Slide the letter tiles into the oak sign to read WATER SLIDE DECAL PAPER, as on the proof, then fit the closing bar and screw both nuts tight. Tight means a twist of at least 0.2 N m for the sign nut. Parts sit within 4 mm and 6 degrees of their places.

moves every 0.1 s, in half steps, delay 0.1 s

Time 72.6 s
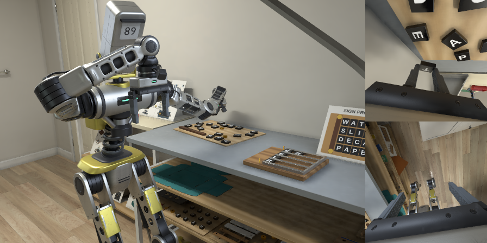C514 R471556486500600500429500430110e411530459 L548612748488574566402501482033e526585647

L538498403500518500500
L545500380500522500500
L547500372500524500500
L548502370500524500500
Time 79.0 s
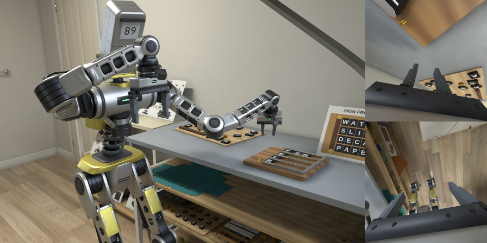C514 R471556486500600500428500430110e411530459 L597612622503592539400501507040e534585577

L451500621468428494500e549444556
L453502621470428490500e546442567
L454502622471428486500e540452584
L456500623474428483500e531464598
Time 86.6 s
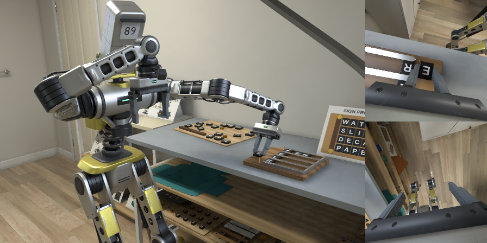C514 R471556486500600500429500430110e411530459 L576618563459582460430500572033e535547563

L500524500
L503528499
L503520499
L503508497
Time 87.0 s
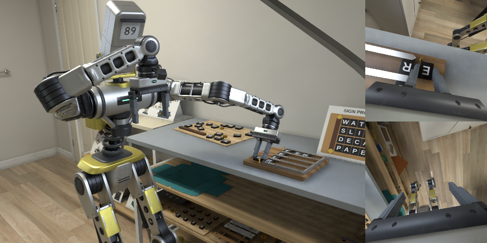C514 R471556486500600500429500430110e411530459 L576623563459582460430500572033e535550564

L510502489
L519502481
L524502476
L525502474
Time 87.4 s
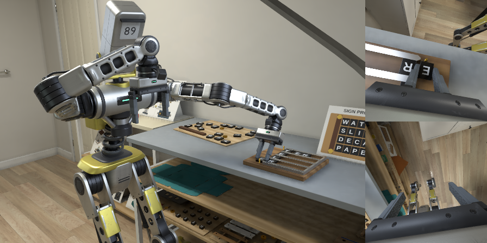C514 R471556486500600500429500430110e411530459 L579623560459582460430500572033e537552566

L525502474
L523502476
L514502483
L509502492
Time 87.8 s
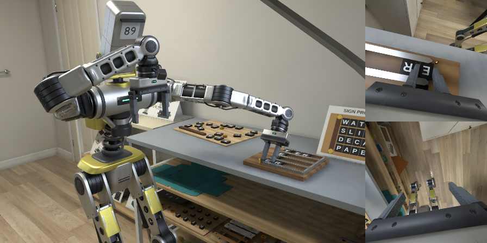C514 R471556486500600500429500430110e411530459 L583623556459582460430500572033e538554569

hold
hold
hold
L500500500
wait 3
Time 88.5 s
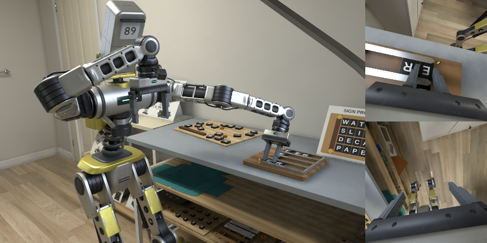C514 R471556486500600500429500430110e411530459 L584623555459582460430500572033e539555570

L500500500500500500514
L500500500500500500507
hold
hold
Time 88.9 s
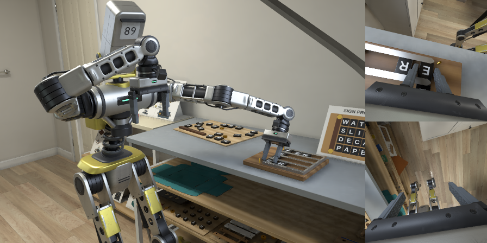C514 R471556486500600500429500430110e411530459 L584623555459582459430500572040e539555570

L500494500
L500482500
L500462500
L499442502502498501500
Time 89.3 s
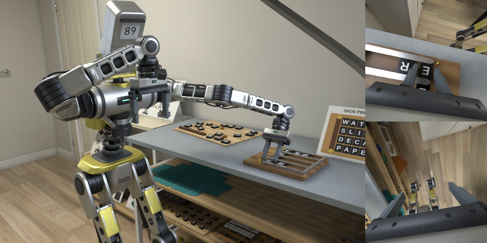C514 R471556486500600500429500430110e411530459 L584619555459582459430500572040e538552569

L502440513503490499500
L503462537506470496500
L504484564508450494500e485460482
L506492592513430494500e489458490
